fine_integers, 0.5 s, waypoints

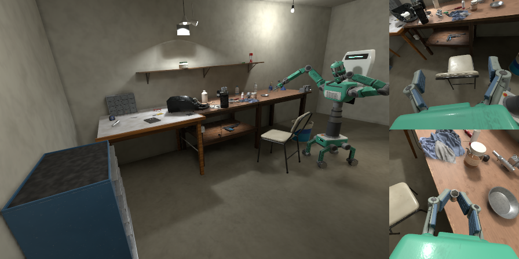R 629 -603 157, 81 -9 -58, -11 -99 -1, 17. L 389 250 302, 65 -62 -43, -70 -71 -2, 116. Base. Camera 1991 2404 621, 1 -94 -33, -100 2 -8
62878,-60263,15723,27451,-1575,14218,1733,38916,24958,30221,21940,-9149,13908,11600,0,0,0

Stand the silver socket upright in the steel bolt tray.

62904,-60332,15704,27440,-1566,14217,1146,38918,24822,30257,21926,-9141,13923,11600,6,-11504,-188
